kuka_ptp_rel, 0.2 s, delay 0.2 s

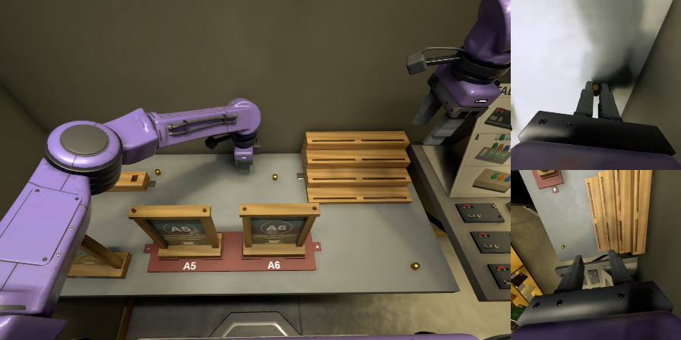R joints 156 58 33 103 85 107 -95, 469 -347 302, 0 0 -100, 100 0 0, 46. L joints 91 6 64 60 -53 -81 -16, 580 22 32, 0 0 -100, 100 -1 0, 15. Torso joints 730. Head -1 54. Camera 124 -2 655, 58 -1 -81, -2 -100 0

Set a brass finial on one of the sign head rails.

R: PTP_REL {A1 -0.05, A2 -0.07, A3 0.02, A4 -0.16, A5 0.05, A6 0.04, A7 -0.12}
L: PTP_REL {A1 5.74, A2 4.60, A3 0.31, A4 10.56, A5 1.70, A6 -1.40, A7 5.28}
L: GRIP(0.0)
